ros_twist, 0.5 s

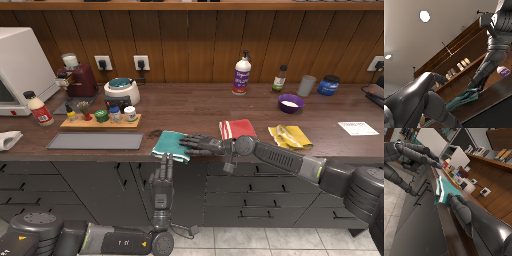R 569 -32 877, 18 31 -93, 47 81 36, 30, tips 56 104 74, 27 143 97, 4 153 102, -18 145 97, -40 123 85. L 486 79 921, 99 -1 -12, -12 0 -99, 96, tips 15 12 123, 24 -106 124, 6 -106 126, -10 -40 66, -21 -39 59. Base. Head 0 39. Camera 84 0 1444, 77 0 -64, 0 -100 0

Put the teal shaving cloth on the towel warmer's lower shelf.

right_twist: {linear: {x: -0.019, y: -0.006, z: 0.000}, angular: {x: 0.00, y: 0.00, z: 0.10}}
right_gripper: {position: 0.028}
right_thumb: {thumb_x: 0.000, thumb_y: 0.000, thumb_z: 0.000}
right_index: {index_x: 0.001, index_y: -0.002, index_z: 0.000}
right_middle: {middle_x: 0.000, middle_y: 0.000, middle_z: 0.000}
right_ring: {ring_x: 0.000, ring_y: 0.000, ring_z: 0.000}
right_little: {little_x: 0.000, little_y: 0.000, little_z: 0.000}
left_twist: {linear: {x: 0.000, y: 0.000, z: 0.000}, angular: {x: 0.00, y: 0.00, z: 0.00}}
left_gripper: {position: 0.096}
left_thumb: {thumb_x: 0.000, thumb_y: 0.000, thumb_z: 0.000}
left_index: {index_x: 0.000, index_y: 0.000, index_z: 0.000}
left_middle: {middle_x: 0.000, middle_y: 0.000, middle_z: 0.000}
left_ring: {ring_x: 0.000, ring_y: 0.000, ring_z: 0.000}
left_little: {little_x: 0.000, little_y: 0.000, little_z: 0.000}
cmd_vel: {linear: {x: 0.000, y: 0.000}, angular: {z: 0.000}}
head: {pan: 0.00, tilt: 0.00}
